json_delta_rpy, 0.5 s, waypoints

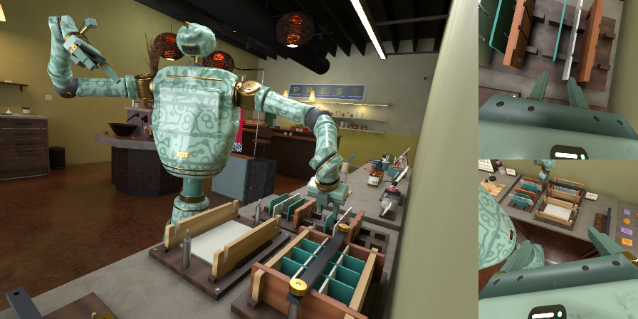R 396 -169 1329, 8 78 -62, 98 4 19, 110. L 303 585 959, -48 22 -85, 42 91 0, 38. Base. Camera 1113 422 1245, -97 -18 -18, -20 98 10

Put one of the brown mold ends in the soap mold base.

{"right": {"position": {"x": 0.1, "y": 0.0, "z": 0.0}}, "left": {"position": {"x": -90.8, "y": 121.6, "z": -8.0}, "rotation": {"roll": 2.1, "pitch": 4.2, "yaw": 0.3}}, "base": {"forward": 0.0, "left": 0.1, "turn_left": 0.0}}
